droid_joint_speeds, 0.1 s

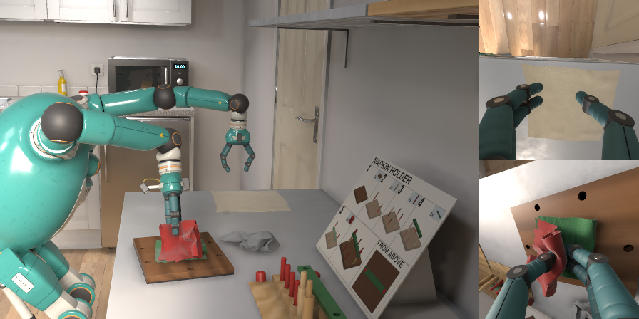R joints 97 112 -76 127 80 -88 -48, 397 -480 75, 5 -40 -92, 1 92 -40, 0, tips 0 -8 146, 12 6 147, -12 7 147. L joints 127 36 -91 49 -73 88 37, 660 87 99, 0 1 -100, 100 -4 0, 50, tips 0 34 145, 12 -33 147, -12 -33 147. Torso joints 358. Base. Camera 305 -1797 559, 19 96 -22, 98 -18 3

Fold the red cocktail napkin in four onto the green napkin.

[-0.04, -0.09, 0.00, 0.16, -0.15, -0.06, 0.27, 1.00, 0.000, 0.000, 0.000, 0.000, 0.000, 0.000, 0.000, 0.000, 0.000, 0.00, 0.00, 0.00, 0.00, 0.00, 0.00, 0.00, 0.60, 0.000, 0.000, 0.000, 0.000, 0.000, 0.000, 0.000, 0.000, 0.000, 0.000, 0.000, 0.000, 0.00]
